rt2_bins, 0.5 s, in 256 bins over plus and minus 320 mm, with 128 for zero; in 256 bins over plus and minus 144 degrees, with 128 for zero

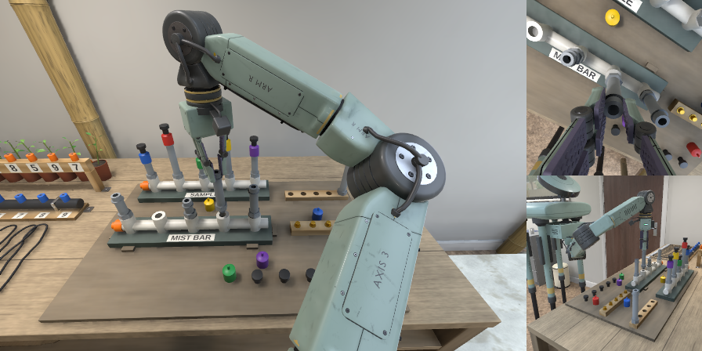R 644 106 223, 0 -1 -100, 53 -85 1, 18. Base. Head 0 35. Camera 244 0 490, 82 0 -58, 0 -100 0

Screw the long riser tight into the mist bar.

0 128 128 126 128 128 128 224 128 128 128 128 128
